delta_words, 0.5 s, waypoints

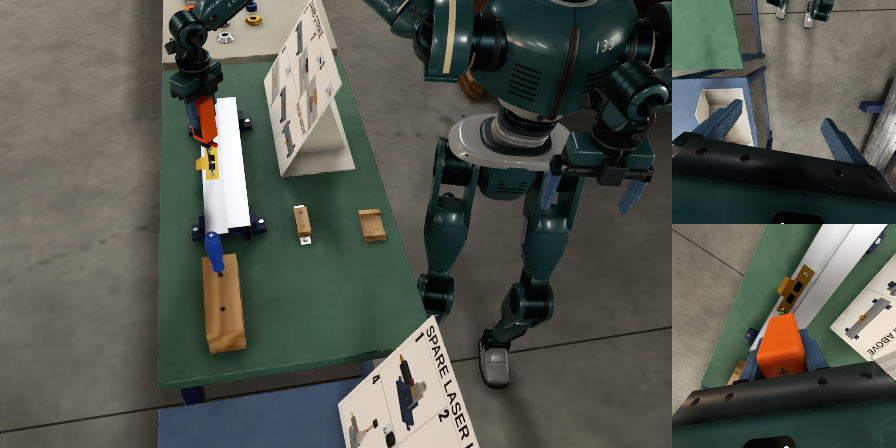R -281 844 1093, -1 100 -1, 57 1 82, 42. L 399 676 673, 0 100 0, 100 0 -8, 110. Base. Camera 1070, 1 74 68, 100 -2 0

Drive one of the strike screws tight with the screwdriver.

R down 4 ccw 1 close 10 L left 1 tipaway 0 B500500500
